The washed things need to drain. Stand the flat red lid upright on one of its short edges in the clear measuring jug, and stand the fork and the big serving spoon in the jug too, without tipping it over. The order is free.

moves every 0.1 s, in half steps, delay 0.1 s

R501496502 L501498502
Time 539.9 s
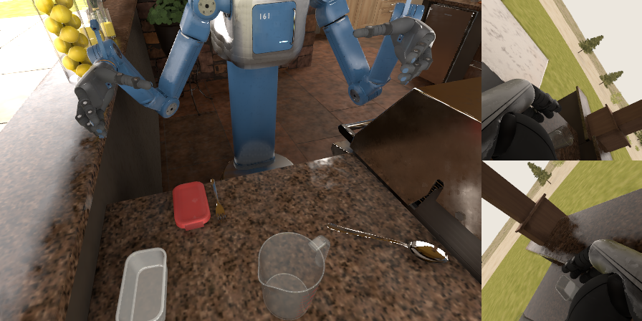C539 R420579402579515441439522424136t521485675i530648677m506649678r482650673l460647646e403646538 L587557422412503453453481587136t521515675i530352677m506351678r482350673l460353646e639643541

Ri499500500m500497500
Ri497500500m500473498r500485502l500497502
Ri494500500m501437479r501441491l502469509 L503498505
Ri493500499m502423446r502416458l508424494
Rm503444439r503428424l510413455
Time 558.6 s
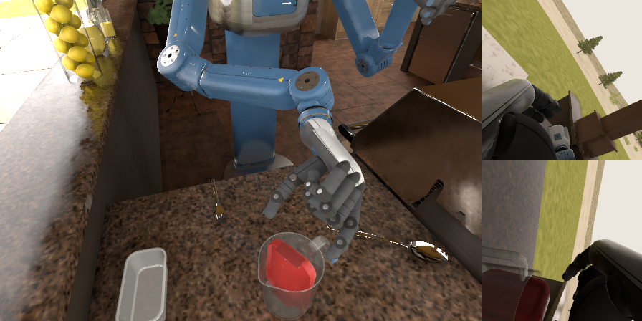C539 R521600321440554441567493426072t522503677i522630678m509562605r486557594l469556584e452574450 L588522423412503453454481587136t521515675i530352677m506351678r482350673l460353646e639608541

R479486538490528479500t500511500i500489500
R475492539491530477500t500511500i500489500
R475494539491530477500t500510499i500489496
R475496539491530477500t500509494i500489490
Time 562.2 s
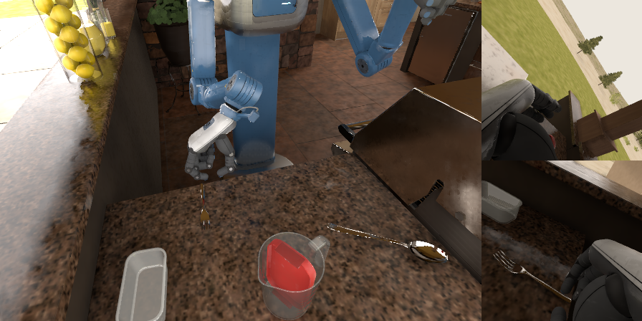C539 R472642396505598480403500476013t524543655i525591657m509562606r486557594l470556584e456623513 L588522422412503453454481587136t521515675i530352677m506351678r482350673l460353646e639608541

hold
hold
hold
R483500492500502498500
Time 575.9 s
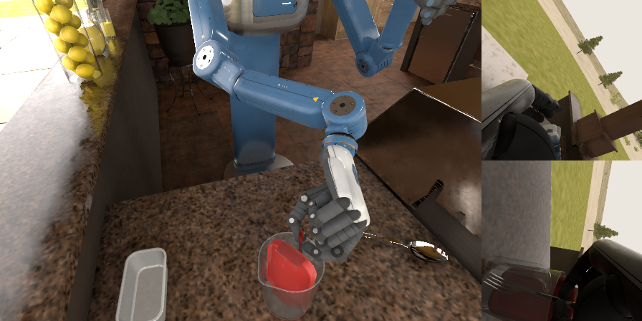C539 R521615318426556464544500410000t526554654i526579656m510564590r486561581l468559573e479574450 L588522423412503453454481587136t521515675i530352677m506351678r482350673l460353646e639608541

Rt500499500i500501500
hold
Rt500498499i500502500
Rt500497500i500503500m500500502r500499501l500499501
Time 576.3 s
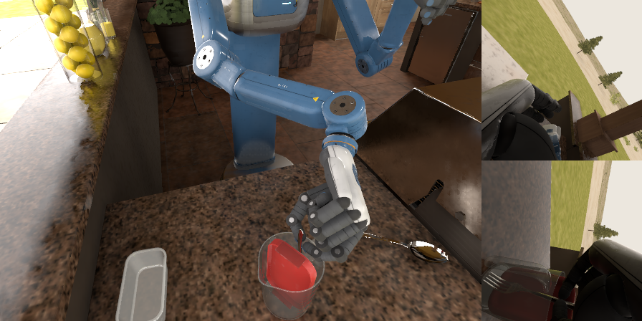C539 R521615318426556464544500410000t526553654i526580656m510564590r486561581l468559573e479574450 L588522423412503453454481587136t521515675i530352677m506351678r482350673l460353646e639608541

Rt500494500i499506500m500499504r500499502l501498503
Rt499491500i499509500m500499508r500500505l500499504
Ri499508500m499498510r500499506l501498507
Rm499500509r500499504l501499505
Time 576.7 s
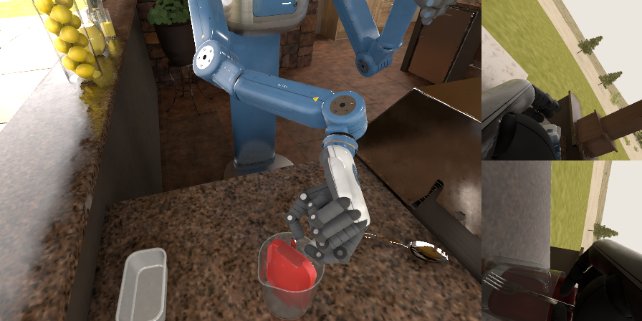C539 R521615318426556464544500410008t525546654i525587656m510562596r486560584l468558576e479574450 L588522423412503453454481587136t521515675i530352677m506351678r482350673l460353646e639608541

Rm499500507r500500503l501500504
Rm500500503r500500503l501500502
Rm500500502l500500502
Rm500500501r500500503l500500502
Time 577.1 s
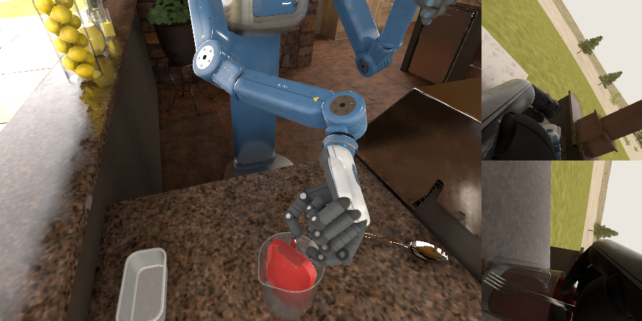C539 R521615318426556464544500410012t525543654i525591656m509562604r486559590l469557582e479574450 L588522423412503453454481587136t521515675i530352677m506351678r482350673l460353646e639608541

Rr500500503l500499502
Rm500500501r500499502
Rl501499501
Rr500499501
Rr500499501l501500501
R503490505r500499501
R512478509r500499501
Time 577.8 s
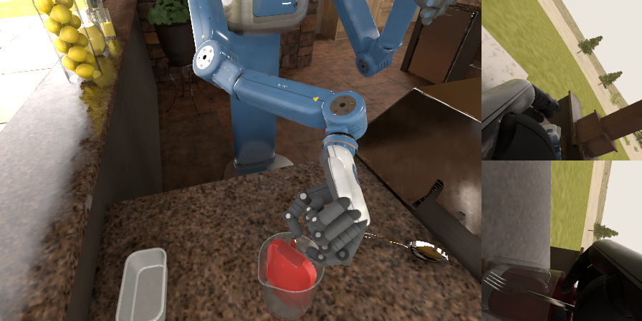C539 R521615318426556464544500410012t525543654i525591656m509561605r486558593l470556585e479574450 L588522423412503453454481587136t521515675i530352677m506351678r482350673l460353646e639608541

R525460516
R538446523
R547446527499504494500t499497501i499502500
R551458528501506488500
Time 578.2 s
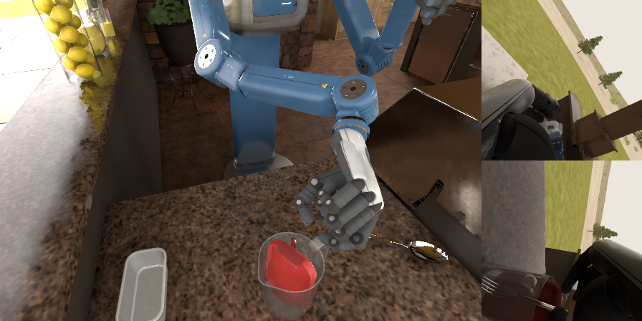C539 R529605322427558464544499410013t525542654i525591656m509561605r486557594l470556585e482572450 L588522423412503453454481587136t521515675i530352677m506351678r482350673l460353646e639608541

R551476530500510482500
R550496532502514476500
R546508531502518472500
R539514527500520471500
